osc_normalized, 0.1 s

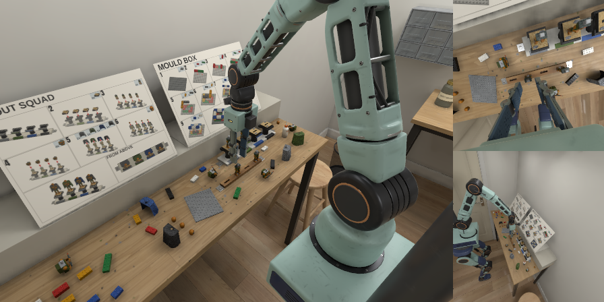R 447 -71 106, 0 1 -100, 10 -100 -1, 36. Base. Camera -35 394 635, 60 -51 -61, -64 -77 1

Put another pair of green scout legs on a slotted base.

[-0.001, 0.007, -0.050, 0.000, 0.000, 0.000, 0.48, 0.000, 0.000, 0.000]
